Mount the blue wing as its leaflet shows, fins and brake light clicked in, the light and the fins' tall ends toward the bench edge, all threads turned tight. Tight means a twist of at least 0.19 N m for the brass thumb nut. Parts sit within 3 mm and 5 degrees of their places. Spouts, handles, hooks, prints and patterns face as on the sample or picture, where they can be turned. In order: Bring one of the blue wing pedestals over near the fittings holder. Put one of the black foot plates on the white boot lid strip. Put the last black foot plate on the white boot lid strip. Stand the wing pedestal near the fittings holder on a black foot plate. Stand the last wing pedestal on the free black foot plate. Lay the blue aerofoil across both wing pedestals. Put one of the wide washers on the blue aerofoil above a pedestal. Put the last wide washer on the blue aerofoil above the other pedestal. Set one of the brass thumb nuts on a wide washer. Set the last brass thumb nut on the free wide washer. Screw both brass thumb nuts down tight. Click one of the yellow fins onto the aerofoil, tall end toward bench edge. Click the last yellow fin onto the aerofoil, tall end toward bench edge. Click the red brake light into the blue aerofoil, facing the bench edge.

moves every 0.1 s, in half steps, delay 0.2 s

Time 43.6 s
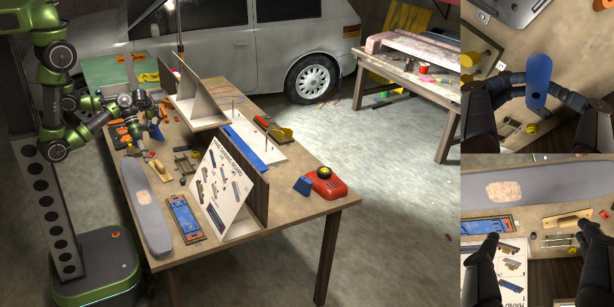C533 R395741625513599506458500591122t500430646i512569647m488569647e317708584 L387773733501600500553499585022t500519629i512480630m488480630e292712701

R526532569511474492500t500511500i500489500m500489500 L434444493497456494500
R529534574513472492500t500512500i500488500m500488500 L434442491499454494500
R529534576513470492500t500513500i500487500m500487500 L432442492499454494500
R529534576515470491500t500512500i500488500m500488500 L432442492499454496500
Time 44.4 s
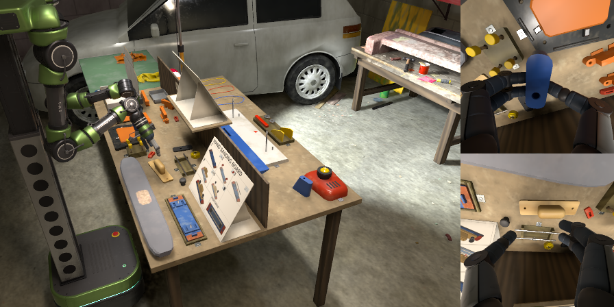C533 R404751646516596521435494576065t500458645i512541647m488541647e324710587 L368756731508600500509499600022t500519629i512480630m488480630e277711699

R529536576515472495500t500512500i500488500m500488500 L432442492501454496500
R529536576515472495500t500512500i500488500m500488500 L434444493501454496500
R531534576516470497500t500508498i500494499m500494499 L438446493501458496500
R531534574514470498500t500502500i500498500m500498500 L448456493501464496500
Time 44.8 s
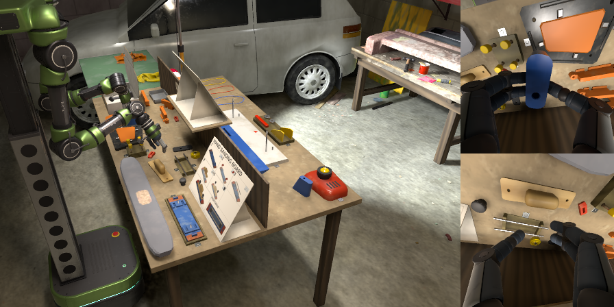C533 R409757659515594531423491564037t500473646i512527647m488527647e328711591 L357747730511599503483499599022t500519629i512480630m488480630e270709698

R531534576516470497500t500506498i500496499m500496499 L460464493502472498500
R531534576516472497500t500516494i500487496m500487496 L475478496
R531534576516472497500t500503499i500497499m500497499 L487488498500492500500
R531534576516472499500t500510496i500491497m500491497 Lt500492497
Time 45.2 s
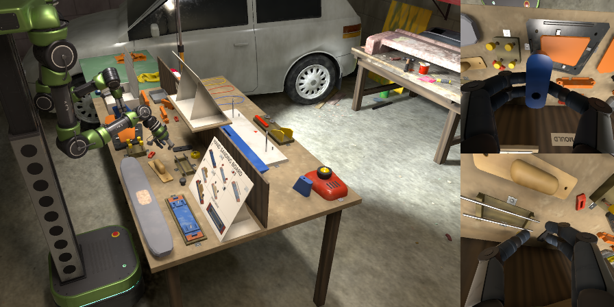C533 R414763672510591540414488549023t500480645i512520646m488520646e333712596 L348740729513599506462499593022t500519629i512480630m488480630e266708697

R531536574516470499500t500491504i500505503m500505503
R531536574514470500500
R531534576514472500500
R531534576514472502500
